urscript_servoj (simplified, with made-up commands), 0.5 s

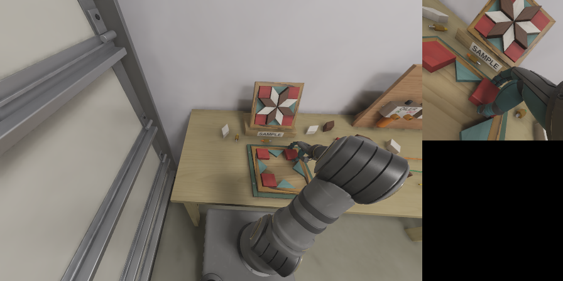R joints 34 17 -13 117 70 43 -96, 430 -211 892, 11 17 -98, 99 0 11, 53, tips 13 7 105, 18 72 106, 3 72 105. Torso joints 491. Base. Camera 17 162 1459, 65 3 -76, 5 -100 0
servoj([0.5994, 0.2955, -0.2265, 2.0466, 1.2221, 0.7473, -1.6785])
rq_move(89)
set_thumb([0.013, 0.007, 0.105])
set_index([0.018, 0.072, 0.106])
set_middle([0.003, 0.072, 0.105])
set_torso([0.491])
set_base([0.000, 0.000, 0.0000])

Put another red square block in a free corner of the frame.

servoj([0.6025, 0.3113, -0.2234, 2.0420, 1.2381, 0.7418, -1.6947])
rq_move(81)
set_thumb([0.013, 0.005, 0.105])
set_index([0.018, 0.074, 0.106])
set_middle([0.003, 0.074, 0.105])
set_base([0.000, 0.000, 0.0001])
